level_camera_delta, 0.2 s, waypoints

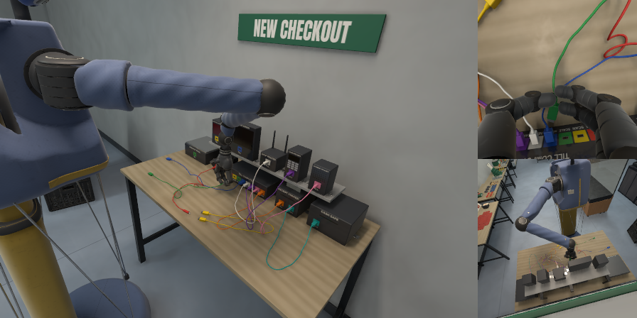R -36 729 1159, 0 100 0, -52 0 85, 0, tips 0 -14 159, 15 4 160, -15 13 160. Base. Camera 787, 3 45 89, 100 -6 0

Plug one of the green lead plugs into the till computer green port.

R510516509499478497501t500505498i500497499m500495498 B500500500
